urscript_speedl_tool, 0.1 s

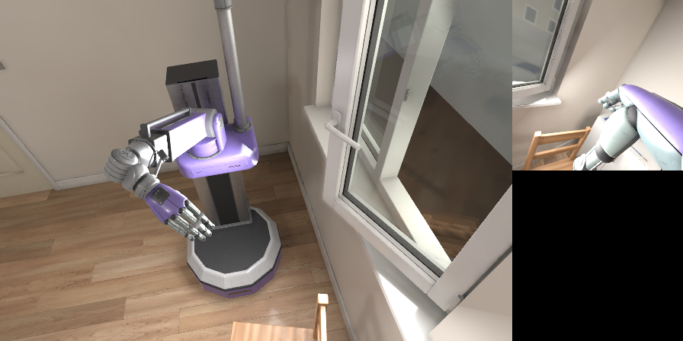R -202 642 448, 45 89 -8, 63 -38 -67, 93, tips 15 -10 122, 21 103 119, 4 105 123, -13 105 119, -28 102 98. Camera 1944, -6 72 69, 100 9 0

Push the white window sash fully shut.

speedl(in_tool([0.174, 0.030, 0.020, -0.23, 0.36, -0.57]), a=5)
rq_move(0)
set_thumb([0.000, 0.000, 0.000])
set_index([0.000, 0.000, 0.000])
set_middle([0.000, 0.000, 0.000])
set_ring([0.000, 0.000, 0.000])
set_little([0.000, 0.000, 0.000])
